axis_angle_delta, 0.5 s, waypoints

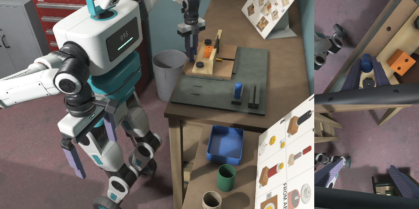R 346 -448 1101, 0 0 -100, 0 -100 0, 128. L 255 382 932, 1 0 -100, 54 84 1, 28. Base. Camera 775 -795 1707, -41 64 -65, 87 48 -7

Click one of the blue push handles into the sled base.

left position: 0.0 0.0 -1.4; gripper: 0.0
base: 0.0 0.0 0.0
